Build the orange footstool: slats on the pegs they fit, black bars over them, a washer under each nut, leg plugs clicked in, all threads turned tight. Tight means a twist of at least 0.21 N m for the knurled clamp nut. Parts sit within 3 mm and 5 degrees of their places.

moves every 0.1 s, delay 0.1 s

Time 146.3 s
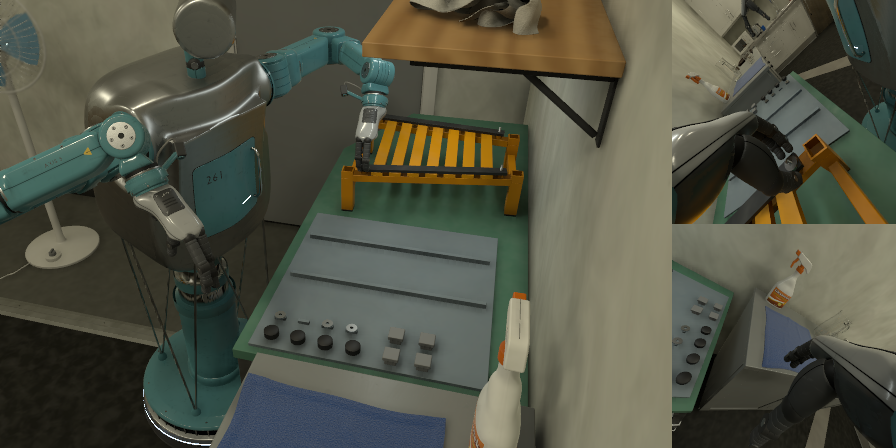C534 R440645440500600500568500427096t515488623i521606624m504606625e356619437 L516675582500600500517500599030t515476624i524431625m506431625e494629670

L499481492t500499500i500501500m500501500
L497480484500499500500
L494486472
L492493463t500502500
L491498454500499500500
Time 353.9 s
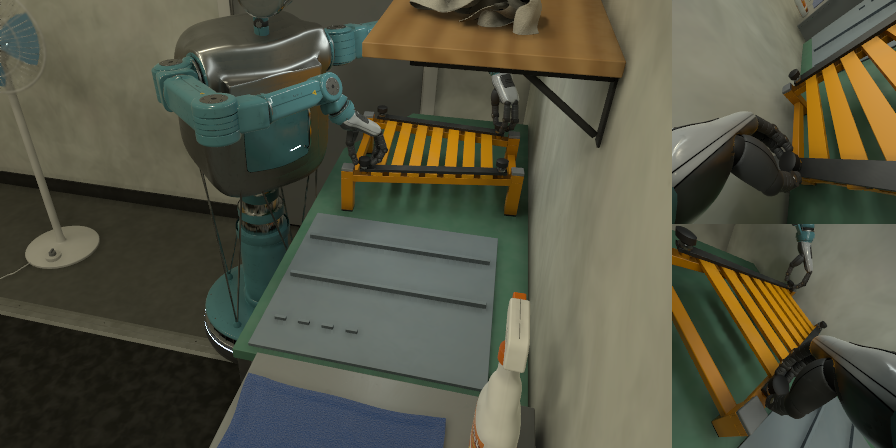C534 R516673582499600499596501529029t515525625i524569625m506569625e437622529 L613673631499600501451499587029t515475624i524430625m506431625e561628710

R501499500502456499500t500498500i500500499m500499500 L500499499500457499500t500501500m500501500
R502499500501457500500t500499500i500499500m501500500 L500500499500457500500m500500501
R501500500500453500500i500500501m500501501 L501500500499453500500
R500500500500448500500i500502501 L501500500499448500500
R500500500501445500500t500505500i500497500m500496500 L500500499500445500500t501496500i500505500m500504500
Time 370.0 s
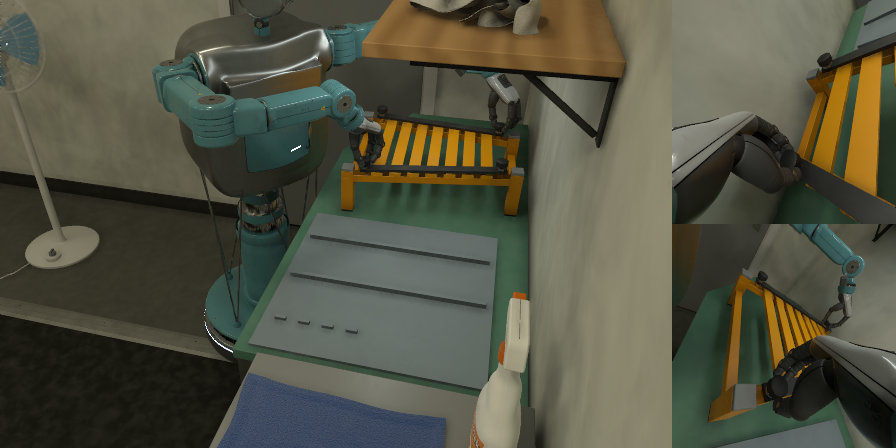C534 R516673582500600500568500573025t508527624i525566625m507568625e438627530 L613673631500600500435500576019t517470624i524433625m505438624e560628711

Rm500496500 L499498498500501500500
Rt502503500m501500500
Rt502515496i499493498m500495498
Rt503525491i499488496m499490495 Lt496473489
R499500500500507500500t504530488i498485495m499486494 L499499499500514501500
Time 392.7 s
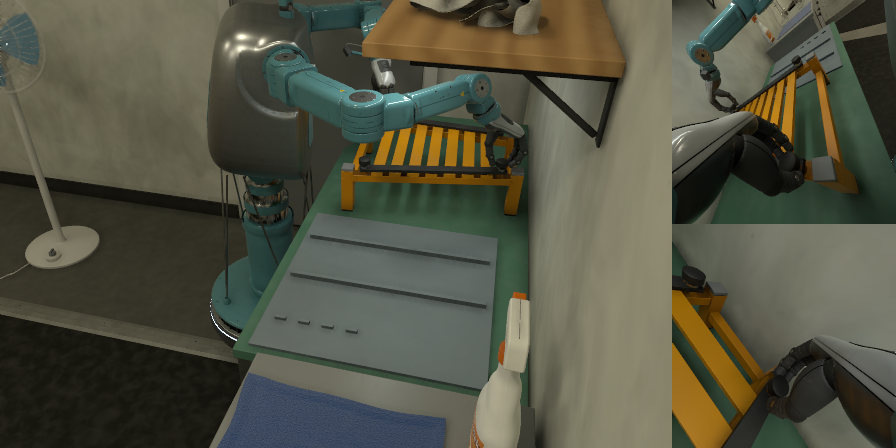C534 R601672576499600499598501521029t514524623i525568625m507569625e512626540 L532672660500600501450499587030t517476624i524431625m506432625e527632752

R501499499501461499500t501503501i499496500m500495500 L500499499500460500500i500505500
R500500500500492499500t501500500i499500500m500499500 L500499500500492500500t500501500i500505500m500499500
R500500500500525500500t500511497i499495499m499496498 L500500500501525500500
R499500500500541500500t501522493i498491497m499491496 L500500501501541500500t502487497i499504499m500505499
R500500500500545500500t503529489i498486495m499486493 L500500500500545500500t502476493i498510497m499511497e491495522
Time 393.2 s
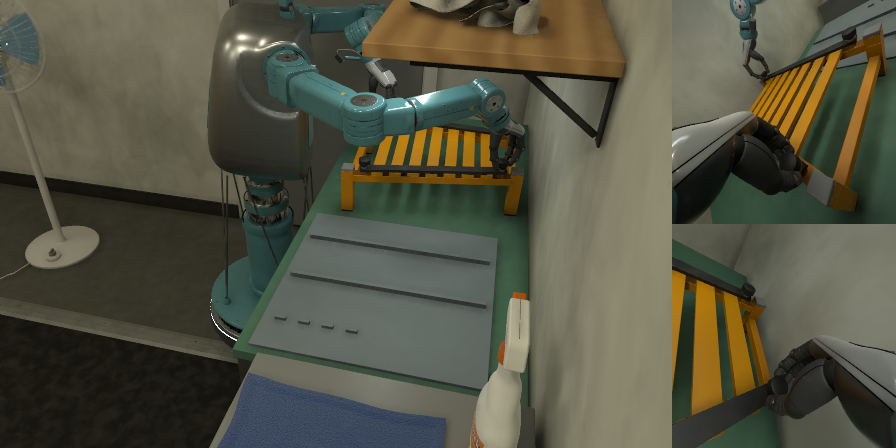C534 R601672576499600500594501535023t515527624i524565625m506565625e512627540 L532672659500600501438500578026t516475625i524435626m506433625e527632752

R500499500500546500500m499486494 L500500500500546500500t502469488i497515494m499515494
R500499500500547499500t503527490m499486494 L501500500500547500500t502471489
R501499500500548499500i498487496 L501500500500548501500t502471489i498516494m500514494
R501499500500551500500 L501499500500551501500
R501499499500554500500 L501499500500554501500t501471489
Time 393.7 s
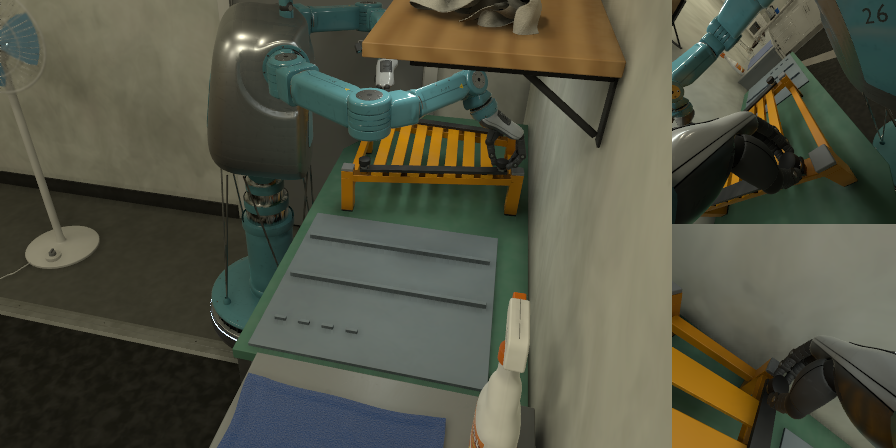C534 R601672576500600500587500451020t515529624i524564625m505564625e521626547 L532672660500600501519499598020t517471624i524436625m506436625e527634750

R501499499500556500500e534496537 L500499499500556500500e513504459
R500499499500556500500 L500499499500556500500e512496454
R500499500500540500500 L500499499500540501500
R500499500500518500500 L500499499500518501500
hold
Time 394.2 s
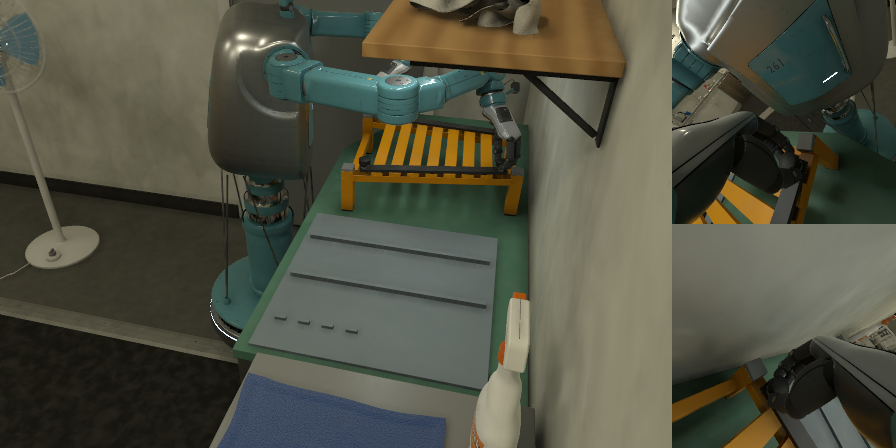C534 R601672576500600500520500402020t514529624i524563625m505564625e534625563 L533672659500600500587500550020t516471624i524436625m507436625e532635733

hold
hold
Rt502528490m501487495
R500498499
hold
hold
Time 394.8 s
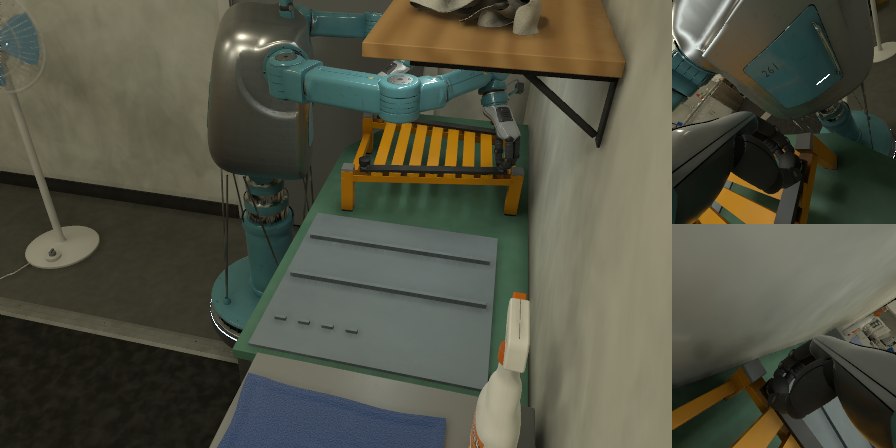C534 R601672576500600500518500402020t514528624i524563625m507565625e534625563 L533672659500600500588500548020t516471624i524436625m507435625e532635733

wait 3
R500498499500498500500t502521493i498491497m499490496 L500499499500499500500t500478493i498511497m499511496
R500498500500494500500t500507498i499497499m500496499 L500499499501494500500t500492498i499504499m500504499
R500498499500476500500t500499500i500501500m500501500 L500499499501476500500t500501500i500499500m500499500
R500498499500458500500t500499500i500501500 L500499499500457500500t500501500i500499500m500499500e493497537
R499499500500448500500t500499500i500502500m500502500 L500500499500447500500t500502500i500498500m500498500
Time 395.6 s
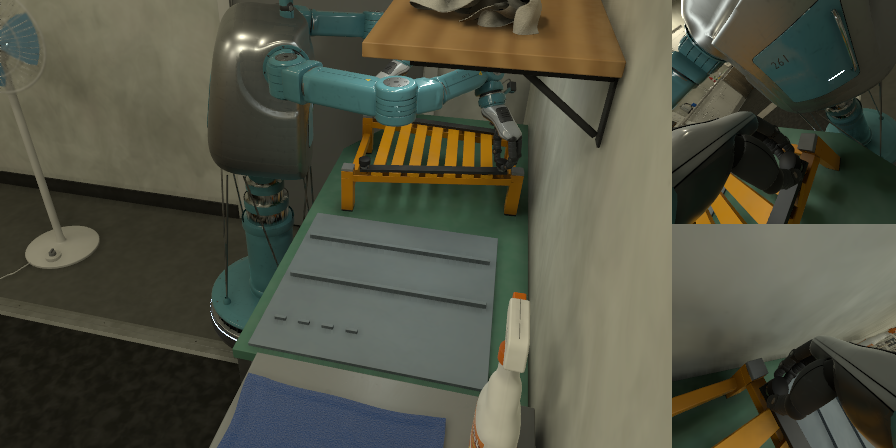C534 R602672576500600500550500413025t515525625i524565625m507565625e528625556 L533672659501600500567499574024t516473625i525434626m507434625e530634741

R499500500500445500500t499499500i500502500m500503500e466499464 L500500500500445501500t500502500i500498500m500498500
R499500500501448500500t499498500i500503500m500504500 L499499500499448501500t501503500i500497500m500497500
R499500500501452500500t499499499m500502500 L499499500499453500500
R500502501500453500500i500501500m500501500 L499501500500455500500m500499500e497494509
R500501500501453500500 L500500500500454500500t499500500e501515498
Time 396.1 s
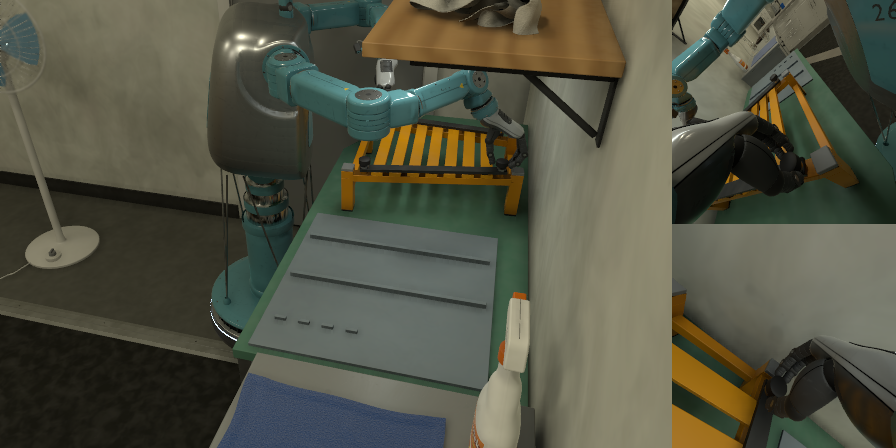C534 R601672576500600499599500488030t514524624i524568625m507569625e514626542 L533672659500600501481499598031t517476624i525431626m506431626e526628755

R500500500501453500500t501500500 L500499500499453500500i499500500e504523488
R500500500501454500500i500501500 L501499500499453500500
R500501500501455500500t501499501 L501500499500454500500t499499500i499502500m500501500
R501501500501454500500t501504500i500496500m500495500 L501500499500454500500t499494500i500506500m500505500
R501500500500452500500t500504500i500496500 L500500500500453500500i500506500m500505500e512491455
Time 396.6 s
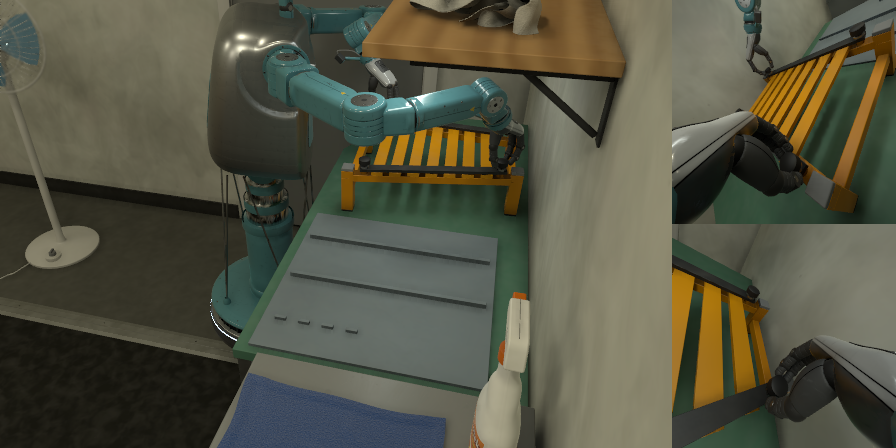C534 R601672576499600500574501567030t515523624i524568625m507568625e516628543 L533672659499600499413500550028t515476625i524433626m507432626e530633743

R500500501500466499500t500505500m500495500 L500500501501467500500t500499500i500506500m500506500
R499500501500504499500t500504500i500501500m499500500 L500500500501504499500t501496499i499503499m500502499
R499500500499536500500t500507498i499497499m499496498e476493480 L499500500501535500500t503484496i499507498m499506497e492499533
R499499500500547500500t502518495i499491498m499491497 L499500501501546500500t504472491i498511496m499510495
R500499501501546499500t504526490i498485495m499485493 L500500501500546500500t503469488i498514495m499513494
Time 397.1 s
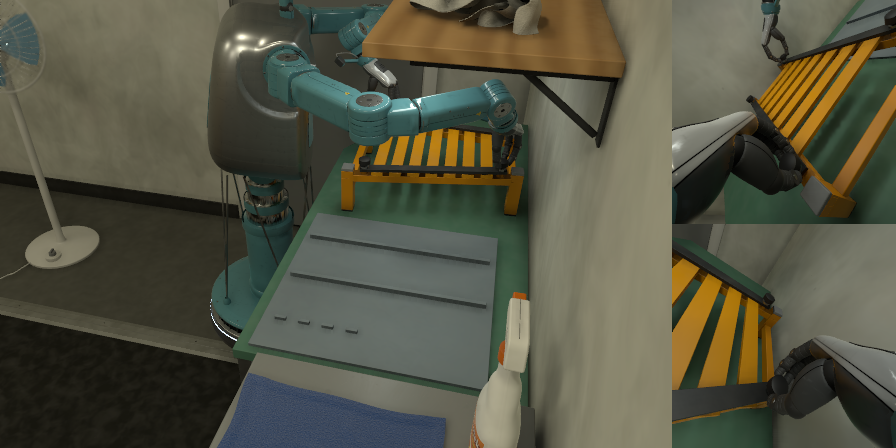C534 R601672576499600499583501556022t514528624i524566625m506565625e514627542 L532672659500600500421499561021t516472624i524437626m506435625e529631746

R500499501500546499500t504526491 L500499500500546500500t501471489i498515495
R500499501500547500500t504527490i498485495m500485494 L501499500500547500500t501471489m500514495
R500498501500547499500m500486495 L501499500500548500500t500471489
R500498501500548499500 L501499500499548501500
R501498501500549499500i497486496 L501499500500549501500
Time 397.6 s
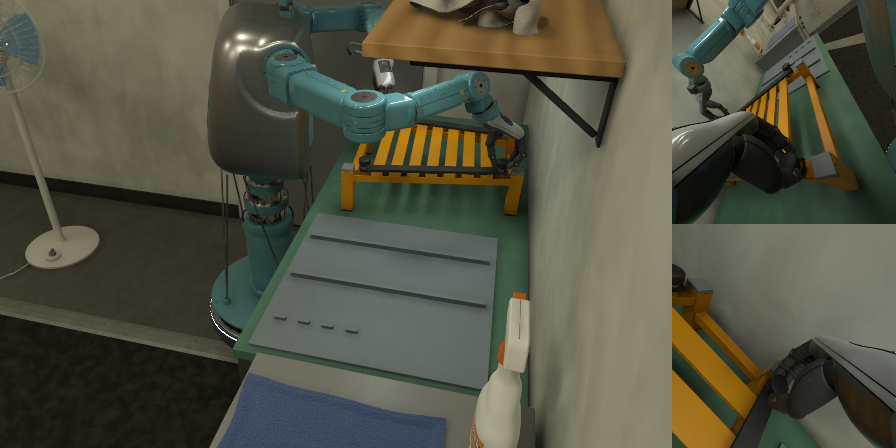C534 R601672576499600500596501473020t514529624i525564625m506563625e515626543 L532673659500600501496500600020t516471624i525437625m506436625e526633754

R501499501500552500500 L501499500500552500500
R501499501500555500500t504522493i498489497m500489496e534497533 L501499500500555500500t500476492i497512496m499511495
R501498500499557500500t501509498i500496499m500496499 L501499500500556501500t500491498i499505499m500504499
R501498500498552500500t500500499i501500500m500501500 L501499499500552501500t500501500i500499500m500499500
R501499500499515500500t500499500i500502500m500501500e509498513 L501499499500516500500t500501500e503497485
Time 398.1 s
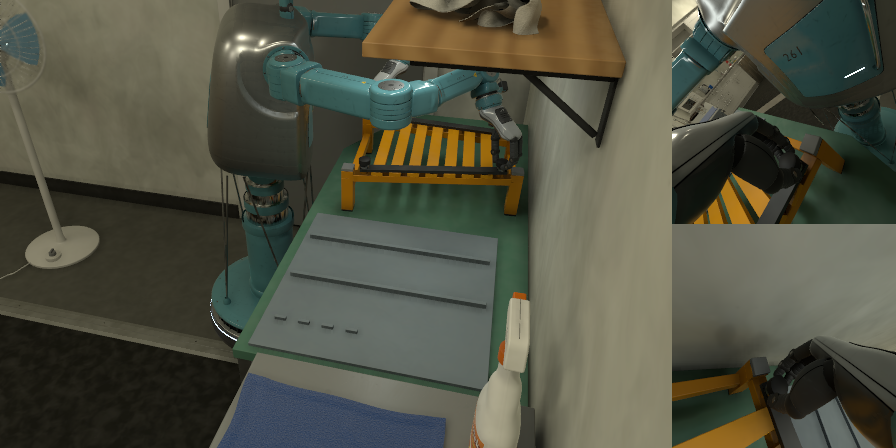C534 R601672576500600501540501408021t514527624i525564625m506563626e528625556 L533672659500600500574500567021t517472624i525436626m506435626e530637741

R500499500499472500500i500503500m500502500 L500500500501472500500t499502500i500499500m500499500
R499498500500449499500t501499500i500503500m500502500 L499500500501449500500t499502500i500499500m500498500
R500500500500444500500t500499500i500503500m500503500 L500500500500444500500t499504499i500496499m500496499e489490540
R501500500500447500500t500498499m500503499e469500470 L500499500499447500500i499495499
R500500500500450499500 L499499500499451501500t499501500m500498500
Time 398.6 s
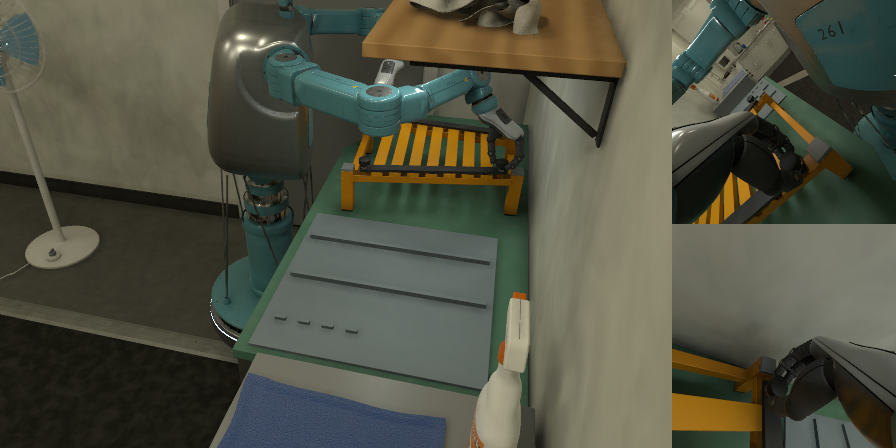C534 R601672576499600500584501446028t514525624i525568625m506567626e522626548 L533673659501600501524499597029t516476624i525432625m506431625e528635749

R500499500501452499500i500499500m500501500 L499499500499453501500i499499500e496497509
R500500499501453500500t501500500i500499500m500501500 L499500499499453500500e500517497
R501500499500453500500t501501501i499497500m501498500 L501500499499453500500t499497500i500502500m500503500
R501499499500454499500t501503501i499496500m501495500 L501499500499454500500t500495500i500504500m500505500e507506478
R500499499501455499500i499496500 L500500500500455500500t500495500i500504500m500505500
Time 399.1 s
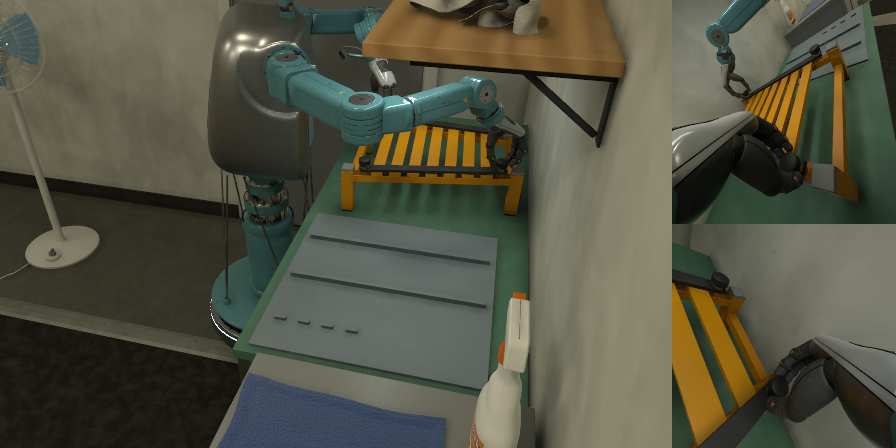C534 R601672576499600499592501539027t515525624i524567625m507567625e513627541 L533672659500600500435500576028t515475624i524432625m506432625e527636750

R500500500501478499500t500504500i500501500m500498500 L500500499500478500500t500501500i500504500m500505500
R500501501500514500500t500504500m500501500 L500500499501513500500i500504500m500501500
R499500501500537501500t501507499i499496499m499497499 L500500501501537500500i500504501
R500499501500544500500t502516495i499490497m499490496 L500500501500545500500i500504501
R500500501500546499500t504526491i498485496m499484494 L500500500500547500500t501492499i499503499m500504499e494494516
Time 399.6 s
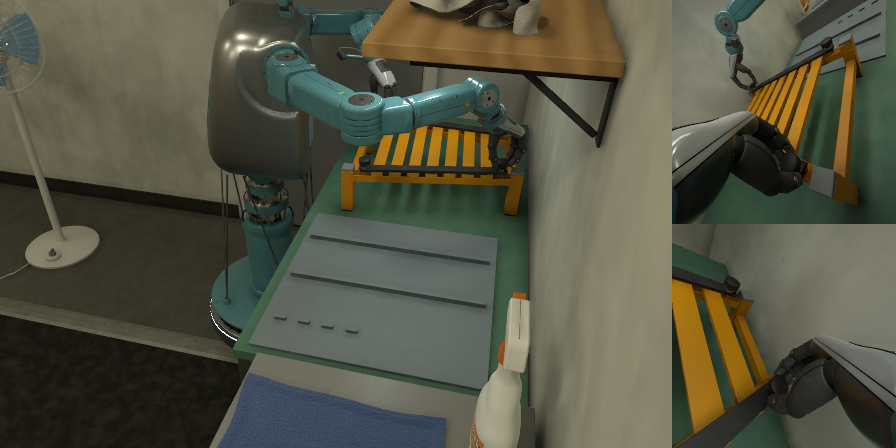C534 R601672576499600500599501517022t514528624i524566625m506565625e512627540 L533672659500600501454500589026t515476624i524436626m506435626e526636753

R500499501500548499500t504527490i498485496m499485494 L500500500500548501500t502481495i498508496m500510496
R500498501500549500500t504527490i498485496 L500500501500548501500t503471490i498513494m499514494
R501499501499551500500 L500500501499550501500t503471490i498515495m499514494
R501499500499554500500t505528489 L500499500500553500500t502472490i498516495
R500499500499556500500e534496536 L500499500500556500500
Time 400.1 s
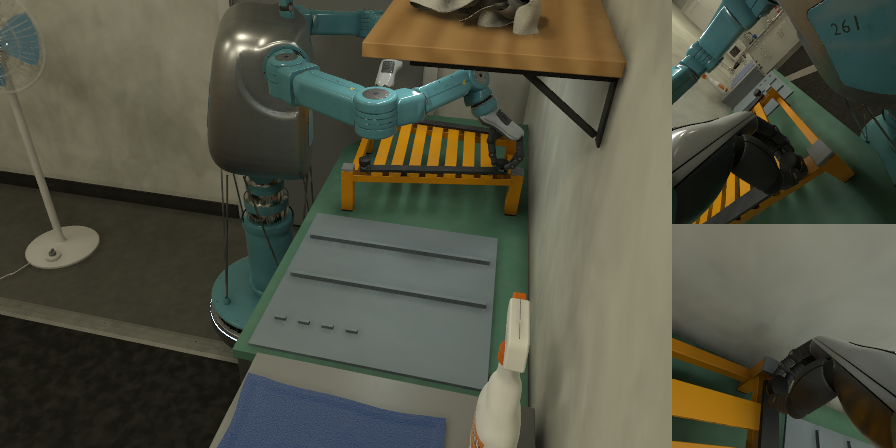C534 R601672576500600501573501431020t513529624i525564625m505563625e523626550 L533673659500600501542500591020t516471624i524435625m506437625e528638747

R500498500499556500500 L500499500500557500500e513495456
R500498500499546500500 L500499500499546500500m500514494
R500498500499524500500 L500499500500524499500
Lt502475491i497515495m500513494
Lt502481494i498511496m499510496
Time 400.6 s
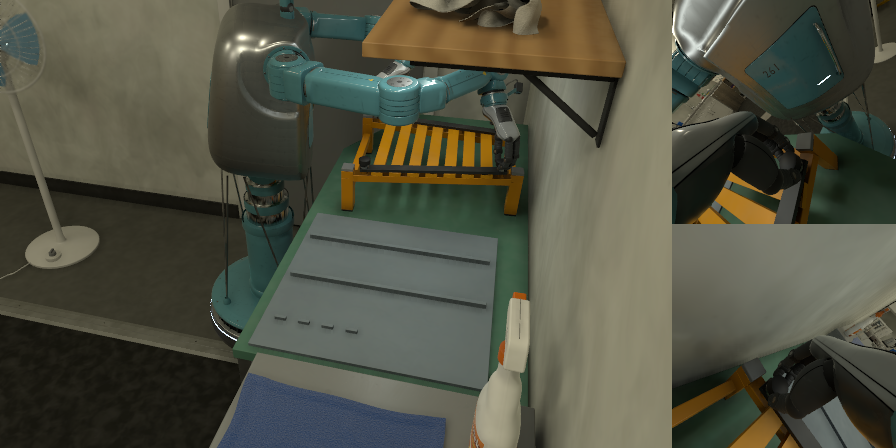C534 R601672576500600500519500402020t514529624i525564625m505563625e534626563 L533673659500600500588500548020t515472624i524436625m507437625e532637732

R501498500500501500500t505526491i497487496m500489496 Lt502478493i498513496m499511495
Rt505528489i497486495m500488495 L500499500500500500500t503475491i498514495m499513494
Lt502481494i498511497m500510496
Rt506528489m500487494
hold
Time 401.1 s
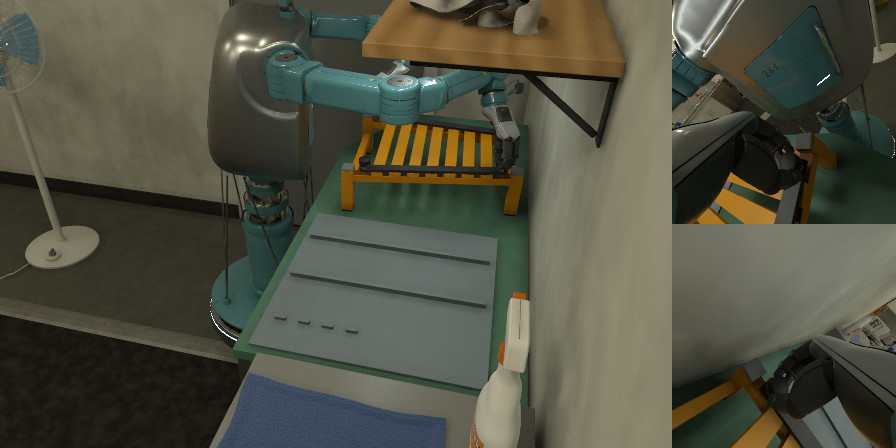C534 R601672576500600500518500402020t514529624i524564625m505563625e534626563 L533673659500600500588500548021t515472624i524436626m506437625e532637732

hold
R500498500500498500500t504520493i498490496m500491496 L500499500500498500500t501486496i499508497m500507497
R501498500500493500500t501506499i499497499m500497499 L500499501500494500500t500496499i500502499m500502499
R501498500500476500500t499499500i500501500m500501500 L500499501500476499500t500501500i500499500m500499500
R501499500500458500500t499499500m500502500e476496468 L500499500500457499500i500498500m500499500e492497538
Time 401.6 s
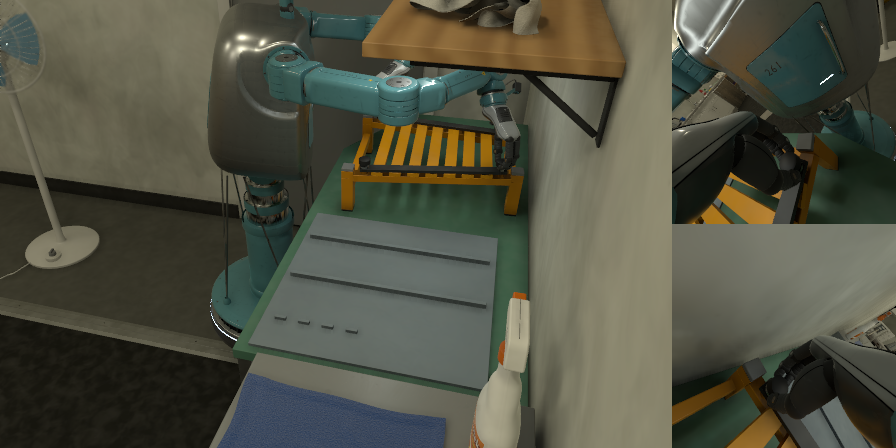C534 R601672576500600500527500404022t514527624i523565625m506563625e533626562 L533673659500600500584500555022t514473624i524435625m507436625e532637733

R500499500500448500500t500499500i500502500m500502500 L500500500500448500500t501502500i500498500m500499500
R499500500500445500500t500499500i500502500m500502500 L500500501500446501500t501502500i500497500m500498500
R499500500500447500500t500497500i500504500m500504500 L500500501499447500500t501503500i500496500m500497500
R500500500501451500500t499497499 L500500500499451500500m499497499
R500500500501453500500i500502500 L499500500499453500500t500501500e496496510
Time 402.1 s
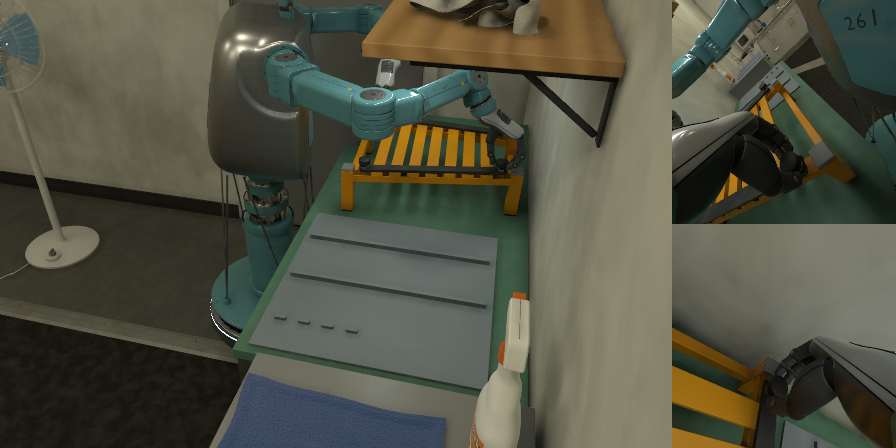C534 R601672576500600500596500473030t514523624i524569625m506568625e516627543 L533672659500600501496499600031t515476624i524430625m506432625e526632754

R500500499501453500500t501500500 L500500500499453500500i499500500m500499500e500509498
R500501499500453500500 L500499499499453500500
R500500499500454500500m501500500 L500500499499454500500i500501500
R500500500501455500500i500499500m501499500e510502507 L500500500500455500500t500499500i500501500m500501500
R500500500501454500500t500505500i500495500m501495500 L501500500500454500500t500495500i500505500m500505500
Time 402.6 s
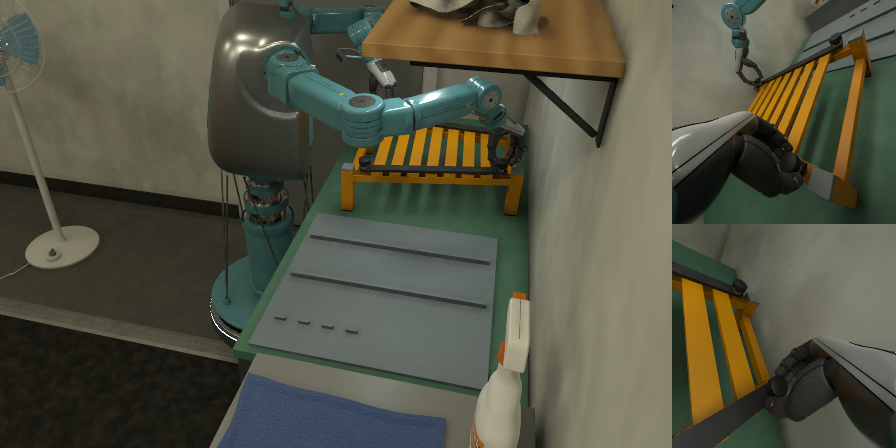C534 R601672576499600500584501555031t515523624i524570625m506569625e514628542 L532672659500600500422500563031t515477624i524430625m506431625e529634747

R501500500500452500500 L500500500500452500500i500505500m500505500e512492454
R501501501500469500500t500505500i500495500m500495500 L500500500501469500500t500496500i500505500m500505500
R500501501500508500500t501500500i500499500m500499500 L500500500501508500500t501501500m500501500
R499500500499538500500t501511497i499496499m500496498 L500500500501538500500t502489498i499504499m500505498e492499536
R498500500500547499500t502522493i499491497m499491496 L500500501500547500500t503478493i499509497m500509496
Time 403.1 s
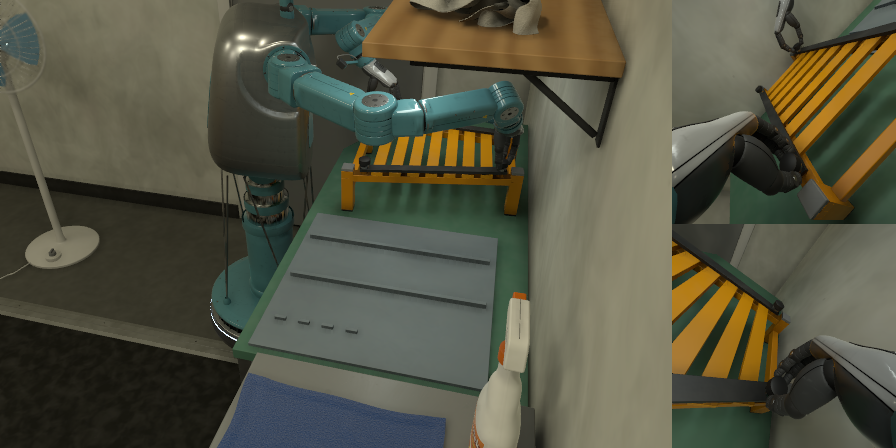C534 R601672576499600499573501568025t515526624i524566626m507566626e517629544 L533672659500600500412500548024t515474624i524435626m506435626e530632742

R499500500500546499500t504530489i498485495m499485493 L500500500500547500500t503469489i498514495m499514494
R500499500500546500500t504528490e493491495 L500500500500546500500t502471489
R500499500500547500500i497485495m500485494 L500499500500546500500i498514495m499514494
R500499501500547499500t504527490e508501506 L501499500499547500500t501472489
R500499501500548499500 L501499500499549501500
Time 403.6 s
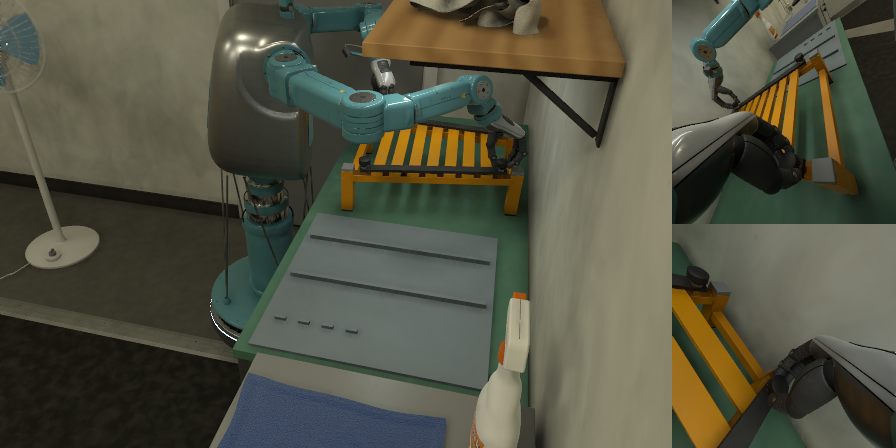C534 R601673576499600500599501489021t514529624i524565625m506564625e514627541 L532673659500600501479499598020t516471624i524436625m506436625e526633755

R500499500500550499500 L501499500500550501500
R501499500500552500500 L501499500500552500500
R501499500500555500500t503521493i498489497m499489496e534494534 L500499499500555500500t500479493i498511497m500511496
R501499500499557500500t501508498i499496499m500497499 L500499499500557501500t500493498i499504499m500504499
R500498500499549500500t499500500i500501500m500501500 L500499499500549501500t500501500i500499500m500499500
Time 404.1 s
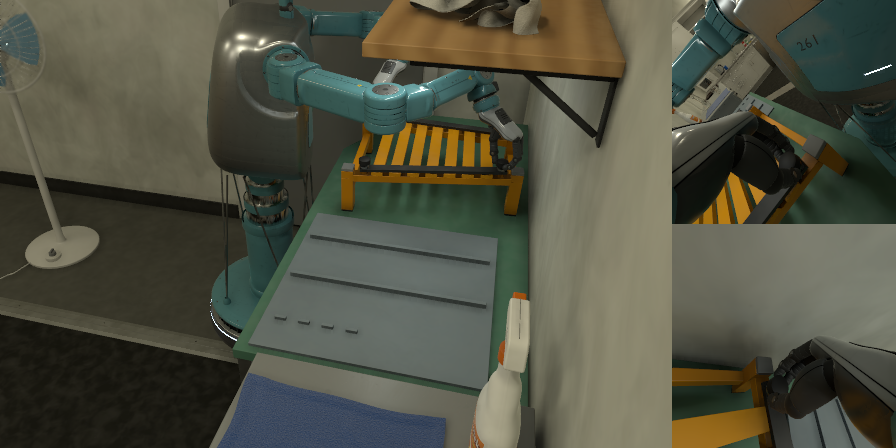C534 R601673576500600501547501411021t514528624i524565625m506564625e529626556 L533673659500600500569499572021t516471624i524436625m506435625e530637740

R500499500499510500500t500499500i500502500m501502500 L500499499500511500500t500501500i500499500
R500499500499469500500t501499500i500502500m500502500e483497477 L500499500500469500500t500501500i500499500m500498500e494498528
R499499500500448500500t501499500i500503500m500502500 L499500501500448500500t499502500i500498500m500498500
R499500500500444500500t500499499m500503500 L500500500500444500500t500503500i500497500m500497500
R500500500500447500500t499499499 L500500499499447500500m500498499
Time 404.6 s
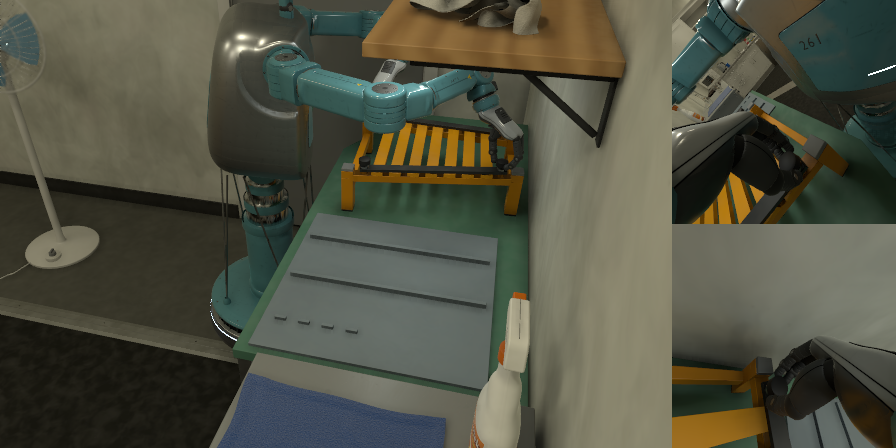C534 R601672576500600500580500440028t515525624i524568625m506568625e521626548 L533673660501600501532499595028t516475624i524432626m506432625e528635749

R500500500500451500500t500499500e474500478 L500499499499451500500
R500500500501452500500 L499500500499454501500t499500500e496497509
R500499499501453500500 L499500500499454501500t499500500e500516497
R501500499501453499500t501503500i500497500m500496500 L500500500499453500500t499496500i499505500m501503501
R501500500501454499500t500505500i500495500m500495500 L501499500499453500500t499495500i499506500m501504501
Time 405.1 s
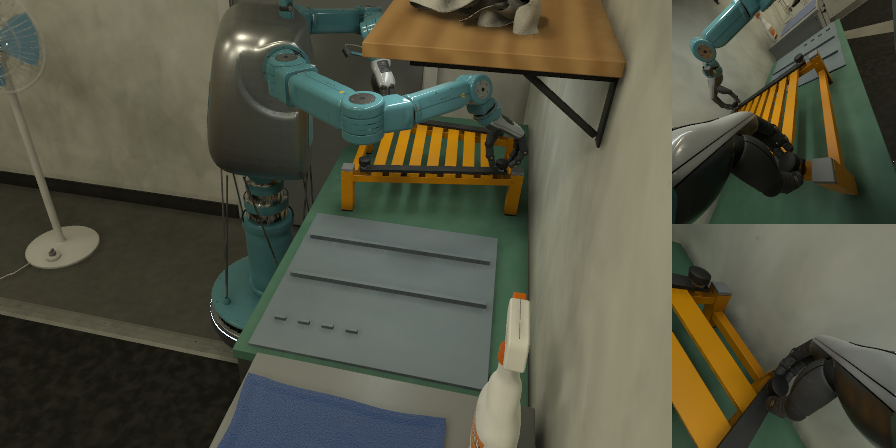C534 R601672576499600499597501524029t515525624i524568625m507569625e512627540 L532673660500600500447500585029t516476624i524432626m506431625e526636752

R501499500501456499500m500495500 L501499499500455500500i500506500
R500499500501481500500t500501500i500501500m500501500 L501500499500481500500t500501500i500501500m500506500
R500500500500517500500t501507498i499497499m500496498 L500500500500517499500m500506500
R500500500499539500500t501519494i498492497m499491496 L500500501501539500500m500506500
R500500501500545500500t503528490i498485496m499485494 L499500500501546500500t500490498i499506498m500503498
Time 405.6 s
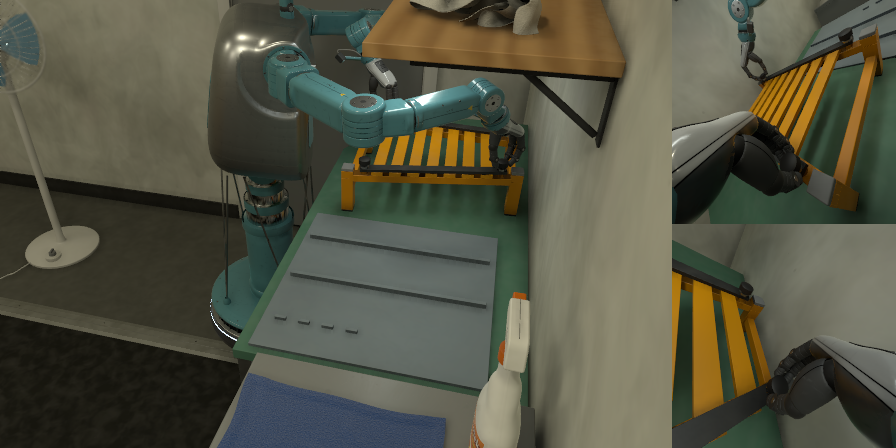C534 R601672576499600500595501531023t515528624i524566625m506566625e512628540 L533672659500600501440500580025t515475624i524434626m507436627e527636751

R500499500500547500500t503527490i498486496 L499500500500547501500t502479494i498512496m499508495e494497514
R500499500500549499500t503527490m500486494 L499500500499549501500t503470490i498517495m499513493
R500499500500550499500 L499500500499550501500t504471489m499514493
R500499500500552500500 L499499500500552500500t503472490i498517495
R500499500500555500500 L499499500500555500500i497517494
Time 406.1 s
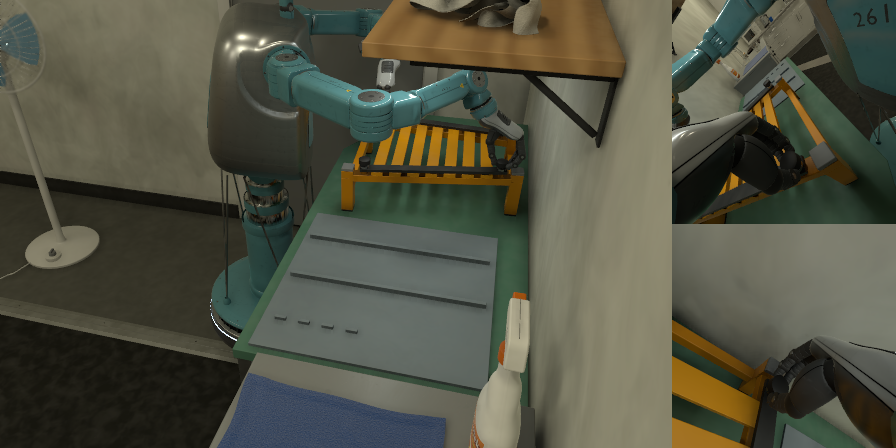C534 R601673576500600500583500445021t515529624i524564625m507565625e520627547 L533673659500600500527500596020t515471624i525436626m506437625e527638750

R500499500500556500500e535496537 L499499500500557500500e512501460
R500498500500556500500 L499499500500556500500t504473490e512493455
R500498500499542500500 L499499501500542500500
R500498500499520500500 L499499501500520499500
Lt505476492i497515495m500511495
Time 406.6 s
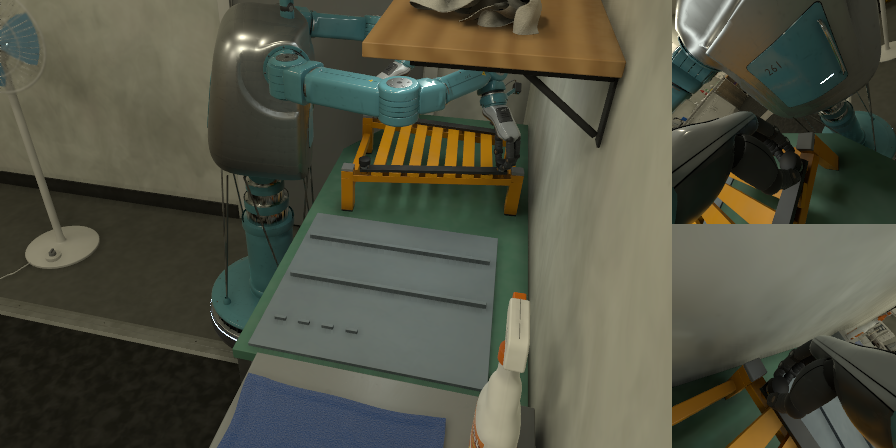C534 R601673576500600500519500402021t515529624i524564625m507565625e534626563 L533673659499600500588501548020t514471624i524436626m506438625e532637732

Lt505474490i497516494m500512494
Rt502526490i498489496m499487495 Lt505474491m500512495
R499498500501499500500t501513496i499494498m499494498 L500499501500498500500t502487497i499508498m500506498
R499498500501497500500t500499500i500501500m500500501 L500499501500497500500t499500500i501500500m499500500
R499499500500484500500m500501500 L500499501500483499500t500501500i500499500m499499500
R499499500500464500500t500499500i500501500m501502500 L500500501501463499500t500501500i500498500m500499500e494499534
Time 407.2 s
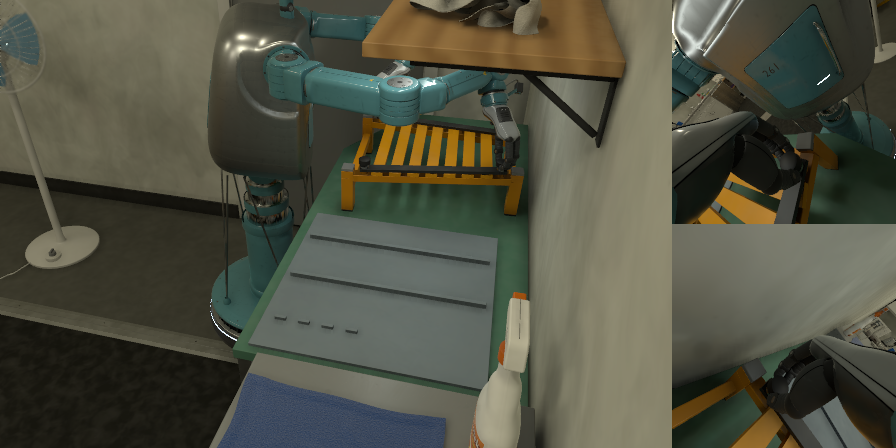C534 R601672576500600500523500403024t515527624i524565625m507566625e532626561 L533673659500600500586500551022t513473624i525435626m506436626e531637735

R499499500500450500500t499499500i500502500m500502499 L500500501500450500500t501502500i499498500m500498500
R499500500500445501500t499498500i500503500m500503500e467498463 L500500500500445500500t501503500i500497500m500498499
R500500500500446500500m500502500 L500500500499446500500t502504500i500496500m500496499
R500500500501450500500i500501500m500501500 L500499500499449499500t501502500m500496499
R500501500501452500500t500499500 L499500500499452500500t501500500i500499500m500497500
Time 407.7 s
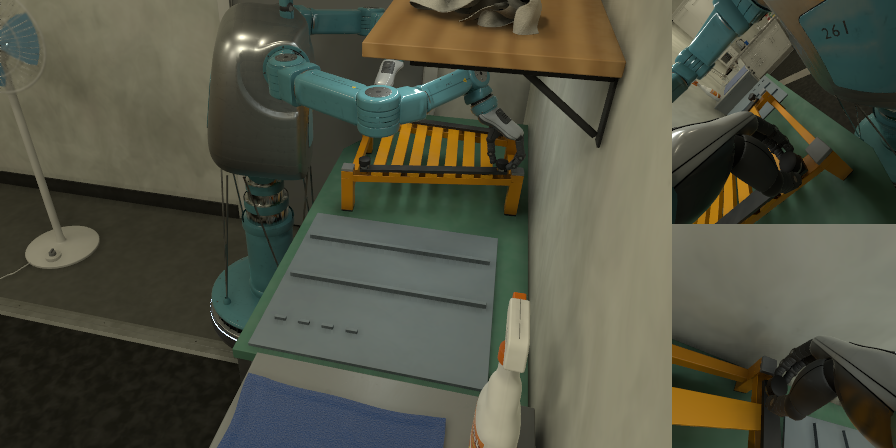C534 R601672576500600499591500458029t515525624i524569625m507569625e517627544 L533673659500600501512499599031t514477624i524431626m506432625e526633753

R500501500501453500500 L499500500499453500500m500499500e498507503
R500500500501453500500i500501500 L500499500499453500500
R500500500501454500500m500501500 L501499499499453500500
R501500500501455500500 L500499499499454499500
R501500500501454500500t500504500i500496500m500496500 L500500499500454499500t501495500i500506499m500504500
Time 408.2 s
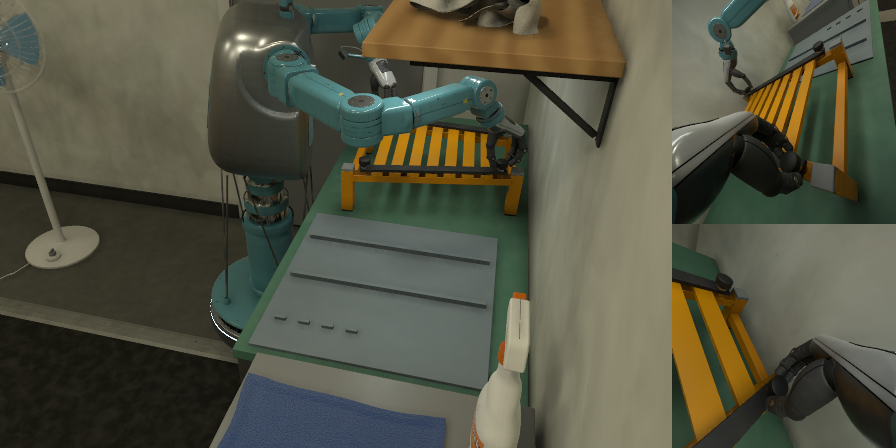C534 R601672576499600500591501541030t515524624i524569625m507569625e513629541 L533673659499600500432499573031t515476624i524430626m506430625e528634748

R501500500500451499500t500505500e524502519 L500500500500452500500i500507499e513488456
R500500500500459499500i500495500 L500500500500460500500t500495500m500504500e509473462
R500499500500495500500t500499500i499500500m499500500 L500500500500495500500t500501500i499500500m500504500e501476496
R499500500500531500500t501511497i499495498m499496498 L499500500501531500500m500504500e493497530
R499500500499545500500t502522493i498490497m499490496 L499500501500546500500m500504500
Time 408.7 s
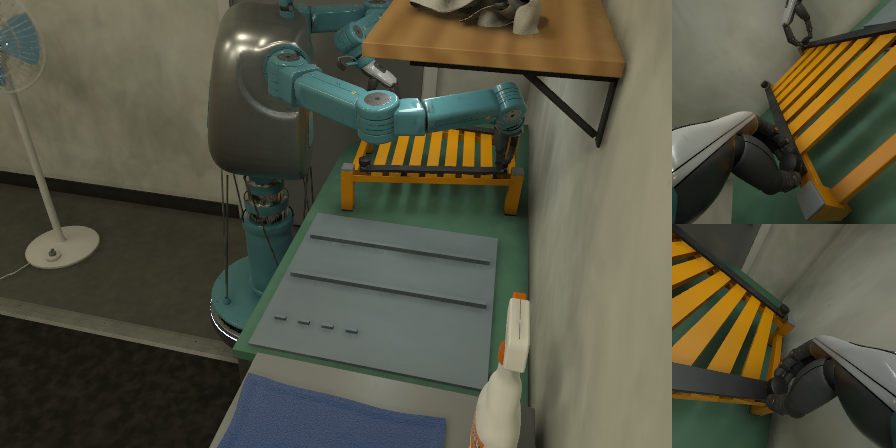C534 R601672576499600500563501577025t515526624i524567626m506567625e517628544 L533673659500600500407500536025t514475625i524435625m506435625e531627741

R500499501500546499500t503529489i498486495m499486494 L499500500500547500500t501488498i499505499m500503499
R500499501500546499500i498486496 L500500500500546500500t502477493i499511497m500507496
R500499501501546499500i498486496 L499500499500546501500t503469489i498516495m500512494
R500498500501547499500e508503505 L499499500499547501500
R500498500500547499500 L499499499499547500500i498516495
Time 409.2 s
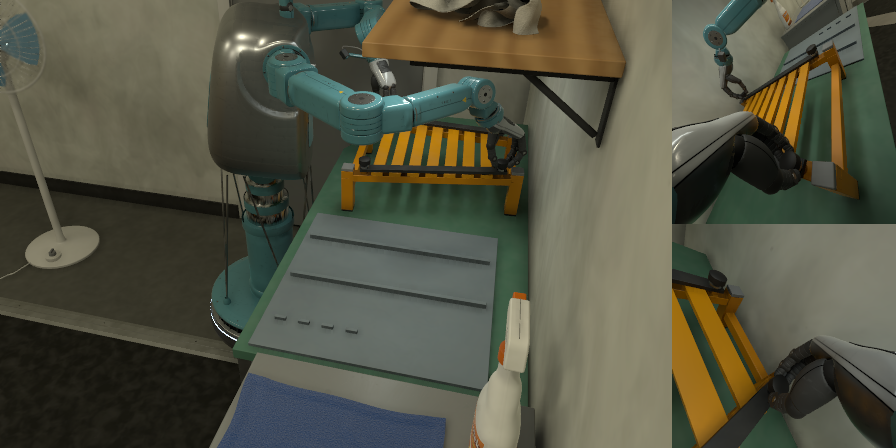C534 R601673576499600500600501503020t514530624i524565625m505565624e513627541 L533673660500600501466499594020t514471624i524435625m506437624e526630755

R500498500500547500500 L499499499500547500500m499512495
R501498500500550500500 L499499500500549500500
R501499500500554500500t504525491m500488496e532495531 L499499500500553500500t504473490i498515495
R500499499499556500500t502513496i499493498m500494498 L499499500500556500500t502487496i499507498m500506498
R500498499499556500500t500501500i500501500m500501500e534496542 L499499500500556500500t500501500i499500500m501500500
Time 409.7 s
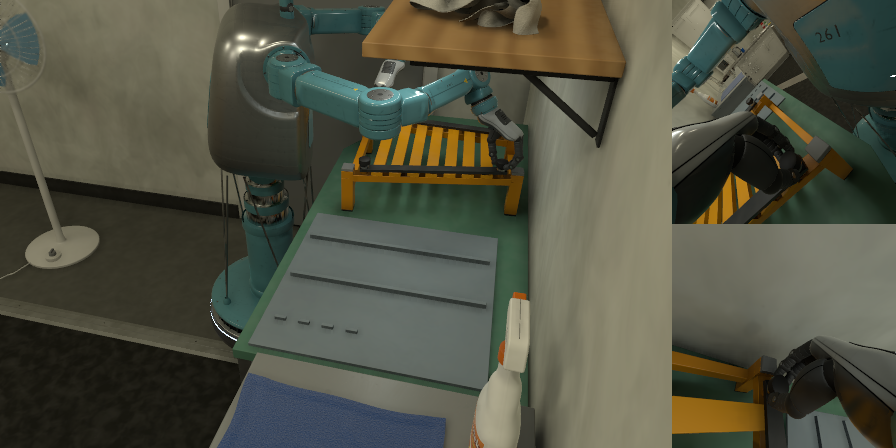C534 R601673576500600501562501422020t514529624i524565625m505564625e527627554 L533673659500600500555500584020t514471624i524436625m505437624e530635742

R500498499499528500500t500500499i500502500 L499499500500528500500t500501500i500499500m501499500
R499499500500483501500t500500499i500503500m500502500 L499499501500483499500t500501500i500498500m501498500
R499499500500453501500t501500500i500503500m500502500 L499499501501453498500t500501500i500498500m500498500
R499500500500444500500t500499500m500503500 L500500500500444499500t501503500i500497500m500497500e488489543
R499501499500445500500 L501500500499446500500m500498499
